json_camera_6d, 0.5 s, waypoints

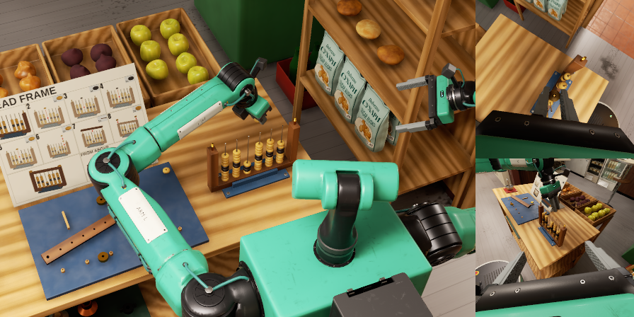R 401 -125 1751, -85 15 51, 11 -89 44, 110. L 55 -111 1909, 29 36 89, 72 53 -45, 20. Base. Camera 1588, 2 -66 -75
{"right": {"position": [0.401, -0.125, 1.751], "rotation": [-0.518, -0.433, -0.737, 0.111, -0.889, 0.444], "gripper": 0.110}, "left": {"position": [0.055, -0.111, 1.909], "rotation": [0.632, -0.767, 0.108, 0.720, 0.530, -0.447], "gripper": 0.020}, "base": [0.000, 0.000, 0.000]}

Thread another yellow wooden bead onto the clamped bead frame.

{"right": {"position": [0.401, -0.125, 1.750], "rotation": [-0.519, -0.432, -0.738, 0.111, -0.890, 0.443], "gripper": 0.110}, "left": {"position": [0.113, -0.106, 1.920], "rotation": [0.702, -0.710, 0.056, 0.636, 0.589, -0.499], "gripper": 0.017}, "base": [0.000, 0.000, -0.001]}
